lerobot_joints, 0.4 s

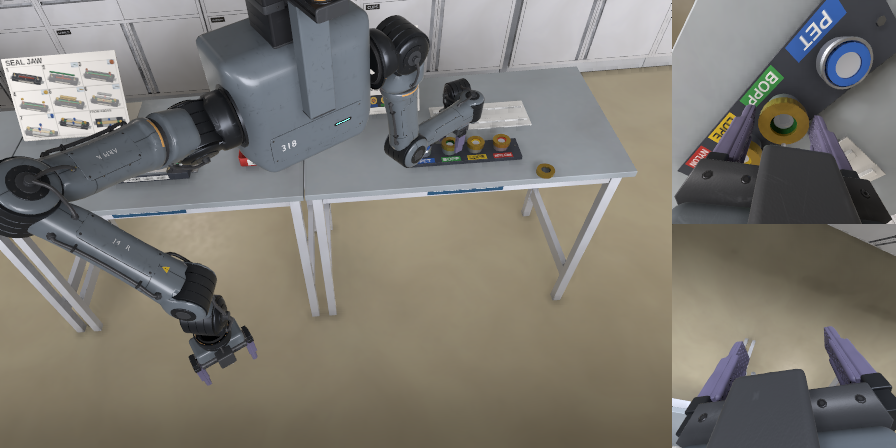R joints -40 122 7 130 -47 -2 142, 322 -382 258, 0 0 -100, 0 -100 0, 94. L joints -3 3 100 87 70 -92 104, -110 588 53, 0 0 -100, -100 -6 0, 67. Torso joints 628. Base. Camera 870 -381 1265, -57 29 -77, 52 85 -6
{"right_j1.pos": -39.9, "right_j2.pos": 121.8, "right_j3.pos": 7.1, "right_j4.pos": 129.6, "right_j5.pos": -46.7, "right_j6.pos": -2.5, "right_j7.pos": 142.1, "right_grip.pos": 100, "left_j1.pos": -2.8, "left_j2.pos": 3.1, "left_j3.pos": 100.2, "left_j4.pos": 87.3, "left_j5.pos": 69.8, "left_j6.pos": -92.3, "left_j7.pos": 103.7, "left_grip.pos": 72, "t1.pos": 628.3, "forward.pos": 0.0, "left.pos": 0.0, "turn_left.pos": 0.0}

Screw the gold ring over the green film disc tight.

{"right_j1.pos": -39.9, "right_j2.pos": 121.8, "right_j3.pos": 7.1, "right_j4.pos": 129.6, "right_j5.pos": -46.7, "right_j6.pos": -2.5, "right_j7.pos": 142.1, "right_grip.pos": 100, "left_j1.pos": -3.0, "left_j2.pos": 3.7, "left_j3.pos": 100.0, "left_j4.pos": 86.6, "left_j5.pos": 72.2, "left_j6.pos": -92.4, "left_j7.pos": 121.4, "left_grip.pos": 72, "t1.pos": 628.5, "forward.pos": -0.1, "left.pos": 0.0, "turn_left.pos": 0.0}
